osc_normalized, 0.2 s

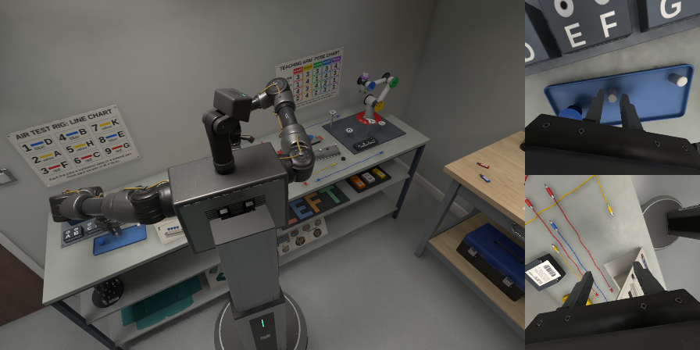R 493 -106 256, 0 0 -100, -100 10 0, 71. L 450 577 33, 0 0 -100, -34 -94 0, 28. Base. Camera -656 61 1248, 70 -18 -69, -31 -95 -7

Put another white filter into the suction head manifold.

[0.000, 0.000, 0.000, 0.000, 0.000, 0.000, -0.29, 0.002, 0.000, -0.002, 0.000, 0.000, 0.000, 0.50, 0.000, 0.000, 0.000]
